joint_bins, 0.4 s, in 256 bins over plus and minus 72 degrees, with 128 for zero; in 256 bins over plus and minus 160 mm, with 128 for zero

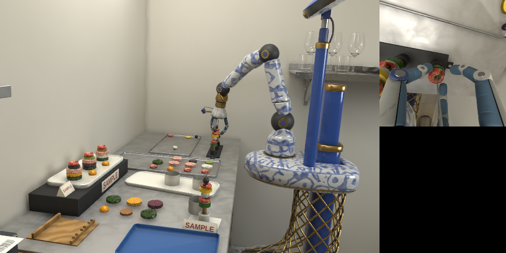R joints 0 10 -28 124 3 38 78, 402 -181 90, 11 -11 -99, -30 -95 8, 42, tips 0 -31 146, 21 12 144, -27 17 147. Torso joints 507. Base. Camera 233 1734 498, 16 -97 -20, -98 -17 4

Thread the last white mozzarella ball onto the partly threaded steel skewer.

125 116 127 117 120 149 135 86 128 128 128 129 129 129 128 127 128 128 128 128 128
